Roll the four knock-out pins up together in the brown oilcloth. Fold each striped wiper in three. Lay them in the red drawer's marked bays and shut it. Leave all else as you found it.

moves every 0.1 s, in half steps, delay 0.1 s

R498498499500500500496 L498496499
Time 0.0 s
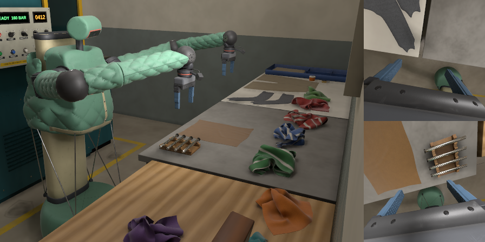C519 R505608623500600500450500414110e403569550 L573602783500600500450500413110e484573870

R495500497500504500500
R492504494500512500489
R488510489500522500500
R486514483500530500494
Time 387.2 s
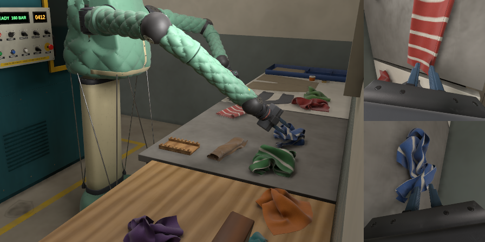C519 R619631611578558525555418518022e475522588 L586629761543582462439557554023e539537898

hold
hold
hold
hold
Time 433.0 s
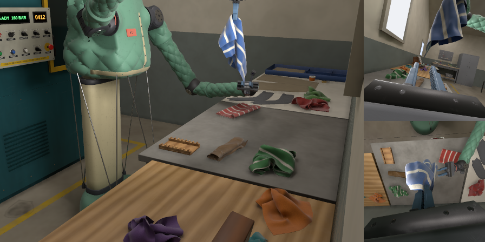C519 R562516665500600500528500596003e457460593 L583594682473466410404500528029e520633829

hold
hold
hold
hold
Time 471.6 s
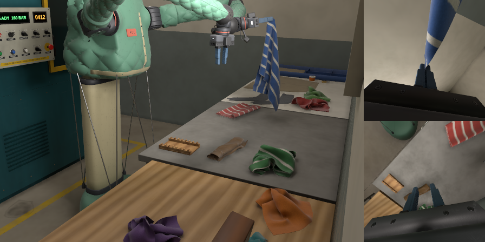C519 R547565652500600500581500558030e448475580 L615515708598483503497500600002e580500829

hold
hold
hold
hold
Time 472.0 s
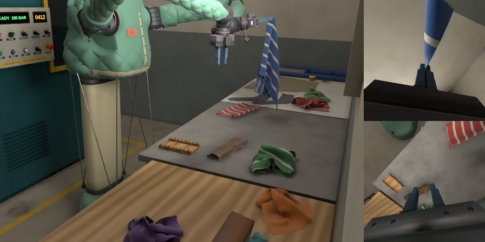C519 R547565652500600500581500558030e448475580 L615515708598483503497500600002e580500829

hold
hold
hold
hold
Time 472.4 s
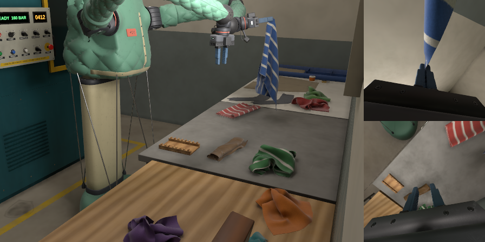C519 R547565652500600500581500558030e448475580 L615515708598483503497500600002e580500829

hold
hold
hold
hold
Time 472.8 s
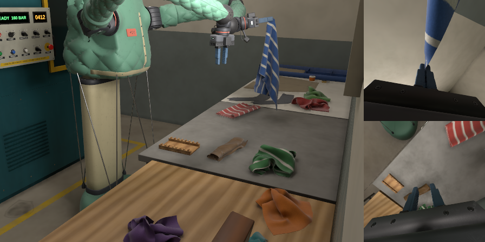C519 R547565652500600500581500558030e448475580 L615515708598483503497500600002e580500829

hold
hold
hold
hold
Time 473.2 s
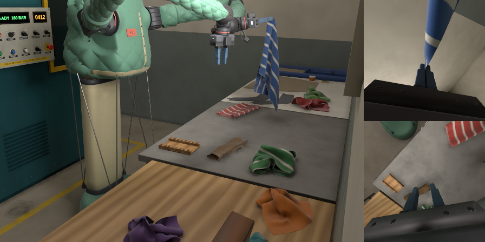C519 R547565652500600500581500558030e448475580 L615515708598483503497500600002e580500829

hold
hold
hold
hold
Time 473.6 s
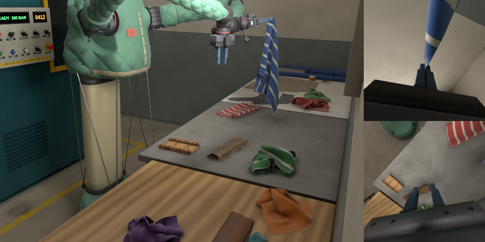C519 R547565652500600500581500558030e448475580 L615515708598483503497500600002e580500829

hold
hold
hold
hold
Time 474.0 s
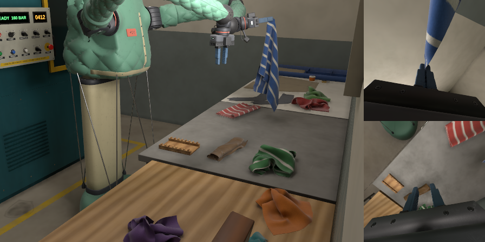C519 R547565652500600500581500558030e448475580 L615515708598483503497500600002e580500829

hold
hold
hold
hold
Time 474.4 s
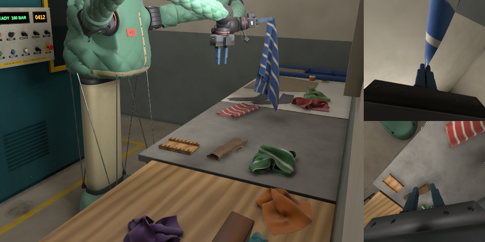C519 R547565652500600500581500558030e448475580 L615515708598483503497500600002e580500829

hold
hold
hold
hold
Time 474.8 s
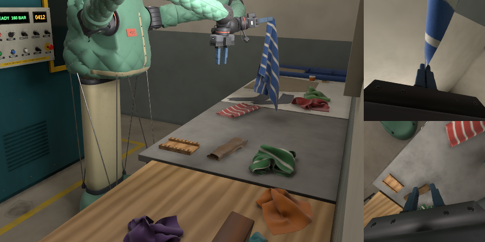C519 R547565652500600500581500558030e448475580 L615515708598483503497500600002e580500829

hold
hold
hold
hold
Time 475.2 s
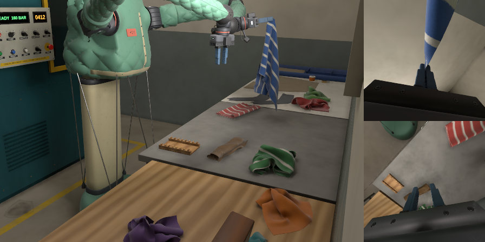C519 R547565652500600500581500558030e448475580 L615515708598483503497500600002e580500829

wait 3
R497500505502500499500
R498504513506500498500
R501508523510500497500e515518500
R501512531513500496500e515518502
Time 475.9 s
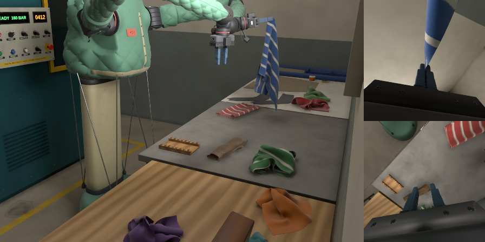C519 R547566654500600502581498558030e449476580 L615515708598483503497500600002e580500829

R502514541518500497500e517522501
R502518554522500495500e518530499
R505518563525502492500e523532501
R503520572531502492500e520536498
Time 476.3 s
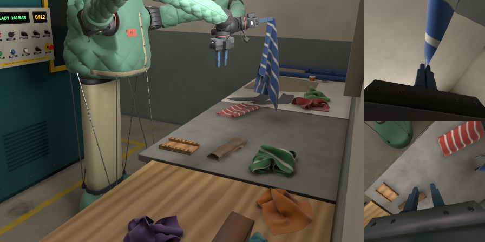C519 R548570663503599515581489558030e451479580 L615515708598483503497500600002e580500829

R505518578535504491500e520538498
R506514586537506491500e522544497
R505512591539506490500e525550499
R507508596543508491500e524554497
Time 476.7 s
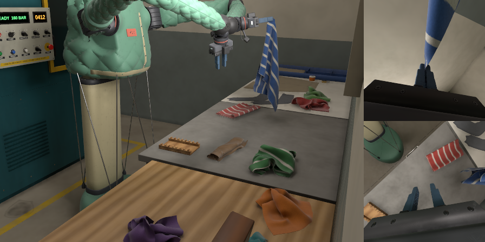C519 R550574680510592538582471550030e454485579 L615515708598483503497500600002e580500829

R509502596545512490500e525556499
R510494593547514490500e522560497
R509490591548518492500e523562499
R513484588550520491500e520566496 L496496499
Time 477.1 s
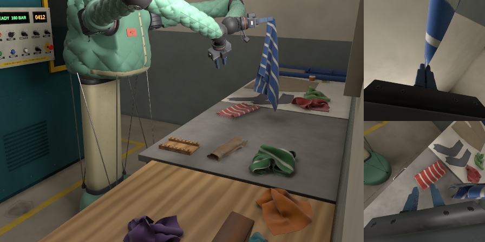C519 R552574700520575563582452531030e458493580 L615515708598483503497500600002e580500829

R515478581550524491500e520572498
R519474574550526493500e520580498
R521470562551530495500e515582495
R522472550549532495500e513584496
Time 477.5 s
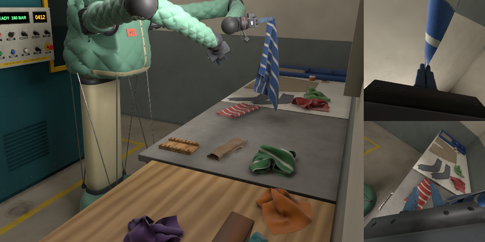C519 R556571714533553578583444503030e461500580 L615515708598483503497500600002e580500829

R523474539547536496500
R525476526544538499500
R525482513542540502500
R524486503540540502500
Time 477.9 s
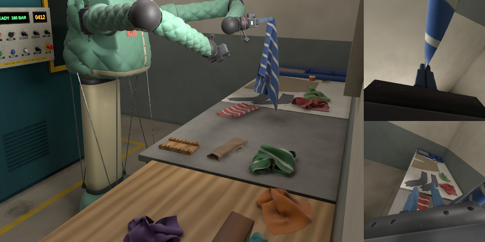C519 R562566722554526580578448465030e464510580 L615515708598483503497500600002e580500829

R523492493539542503500
R520500483535544504500
R514508477531542507500
R510512472528542508500
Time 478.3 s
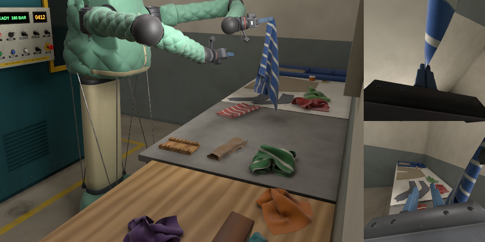C519 R567565721575508565563464431030e466524581 L615515708598483503497500600002e580500829

R506518467526542509500
R501524462522542510500
R496530461518540511500
R492532461516538510500e503548510
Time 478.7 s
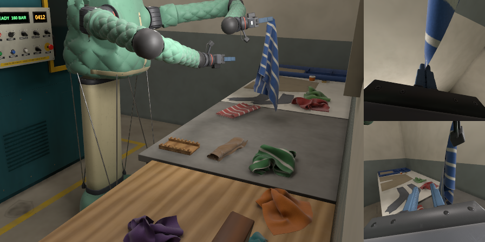C519 R569570715591503542542482411030e466536582 L615515708598483503497500600002e580500829

R489532464514534510500
R485532465512532511500
R484530467509530510500
R482530470507526510500e500530508
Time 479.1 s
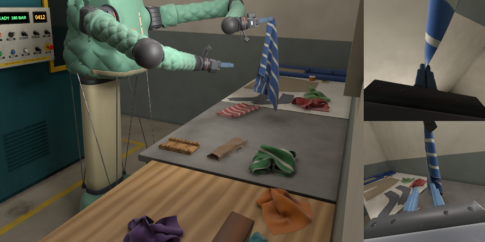C519 R567578706598509516517495402030e466547584 L615515708598483503497500600002e580500829

R482526474505522509500e502522508
R483520478504520507500e501518504
R484518482502516508500
R487512485502512506500
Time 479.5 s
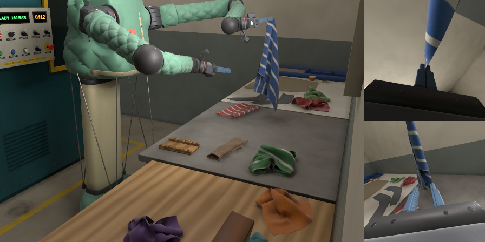C519 R564583701599515501502499400030e466551585 L615515708598483503497500600002e580500829

R489510491501510504500
R492504494
hold
hold
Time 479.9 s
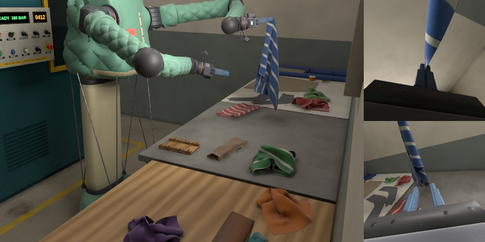C519 R563585700598517496496500400030e466553586 L615515708598483503497500600002e580500829

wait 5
R496498499
hold
R499498498501498502500 L496494499
R507496496499492504500 L496490499
R516494491499482509500 L496482499
R522492485497474511500e475440468 L496478499
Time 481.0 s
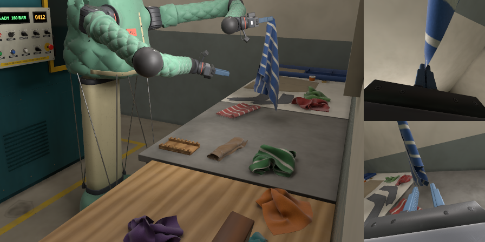C519 R563585699598519498498500400030e465552585 L615515708598483503497500600002e580500829

R526492482496472514500e478428469 L496474499
R526490484496470514500e479424471 L496474499
R526492484496468514500 L498474501
R526492484496468516500 L498476501
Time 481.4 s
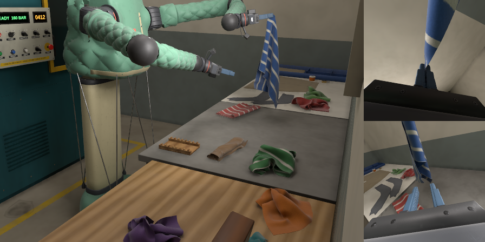C519 R569584696595527516518498402030e461538579 L615510708598483503497500600002e579498829

R528492481495468516500 L498474499
R526490482494468514500 L496472499
R524492482496468514500e508406506 L496474499
R524492482496468516500e514398512 L496474499
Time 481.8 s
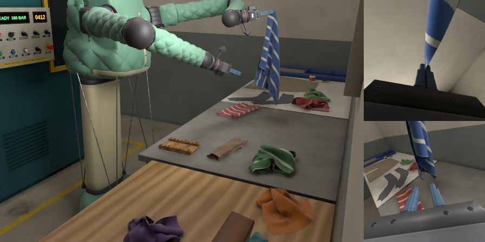C519 R576584692584539538542497409030e458518576 L615505708598483503497500600002e579496830

R521490485496472514500e521408521 L496476499
R515494487497480509500e522430523 L496482499
R508496491498488507500e519454519 L496488499
hold
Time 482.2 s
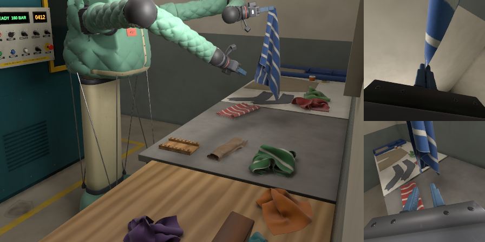C519 R580583689573546551557500418030e461502579 L615502708598483503497500600002e578495830

R498496499
hold
hold
hold
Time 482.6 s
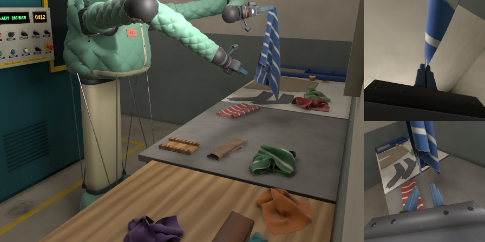C519 R580582689572547551558500419030e461501579 L615502708598483503497500600002e578495830

hold
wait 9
R504500507
R514504517500498500500
R523510526
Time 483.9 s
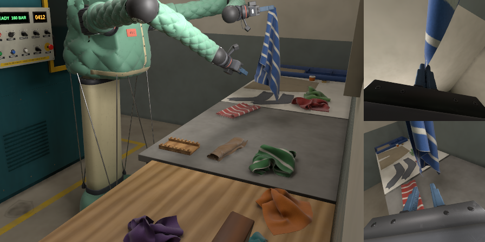C519 R582583691571547552559500419030e463502581 L615502708598483503497500600002e578495830

R529514533498498501500
R532516536498496501500
R532514536
R531514532500498500500
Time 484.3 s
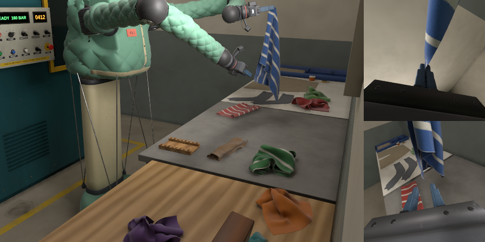C519 R589587698570548553560500420030e472504587 L616502708598483503497500600002e578495830

R528512531
R524510522
R519510519500500500500
R517510516
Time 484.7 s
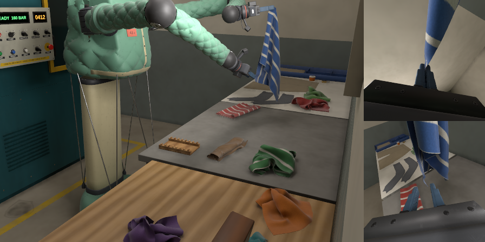C519 R595590703570548553561500421030e478507592 L615502708598483503497500600002e578495830

R518510517
R517512516
R517510514500500500500
R512508511
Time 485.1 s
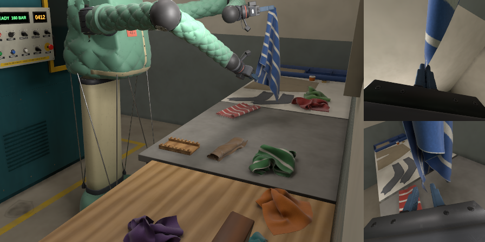C519 R599593706569548553561500421030e482509595 L615502708598483503497500600002e578495830

R507504508
hold
R498498501
hold
